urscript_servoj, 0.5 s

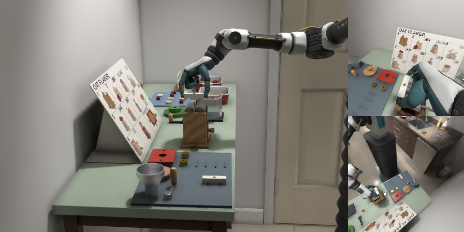R joints 6 63 94 77 -53 24, 495 -469 191, 13 48 -87, 97 -25 1, 42, tips 15 7 124, 14 84 125, 6 45 63, -10 43 56, -22 42 51. Torso joints 444. Base. Camera 728 986 609, -10 -94 -32, -99 12 -4
servoj([0.1125, 1.0973, 1.6362, 1.3435, -0.9333, 0.4255])
rq_move(143)
set_thumb([0.015, 0.007, 0.124])
set_index([0.014, 0.084, 0.125])
set_middle([0.006, 0.045, 0.063])
set_ring([-0.010, 0.043, 0.056])
set_little([-0.022, 0.042, 0.051])
set_torso([0.444])
set_base([0.000, 0.000, 0.0000])

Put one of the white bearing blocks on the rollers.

servoj([0.1236, 1.0483, 1.6201, 1.2893, -0.9534, 0.4091])
rq_move(184)
set_thumb([0.016, 0.030, 0.122])
set_index([0.016, 0.062, 0.123])
set_middle([0.007, 0.045, 0.063])
set_little([-0.021, 0.042, 0.051])
set_base([0.000, 0.000, 0.0001])
